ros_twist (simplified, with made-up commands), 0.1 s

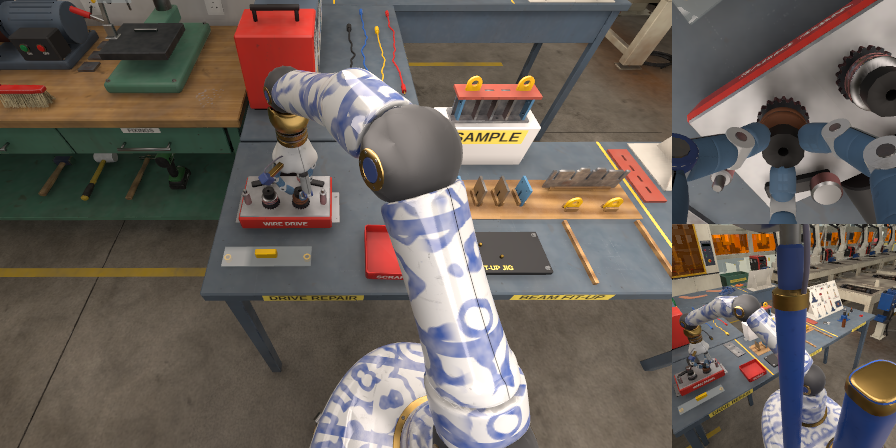R 505 333 955, 1 0 -100, 79 61 1, 21, tips 0 -18 145, 16 10 145, -16 8 144. Base. Camera 13 164 1521, 58 10 -81, 17 -99 0

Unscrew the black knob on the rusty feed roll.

twist: {linear: {x: 0.008, y: 0.003, z: 0.000}, angular: {x: 0.01, y: 0.00, z: 2.06}}
gripper: {position: 0.006}
thumb: {thumb_x: 0.000, thumb_y: 0.000, thumb_z: 0.000}
index: {index_x: 0.000, index_y: 0.000, index_z: 0.000}
middle: {middle_x: 0.000, middle_y: 0.000, middle_z: 0.000}
cmd_vel: {linear: {x: 0.000, y: 0.000}, angular: {z: 0.00}}
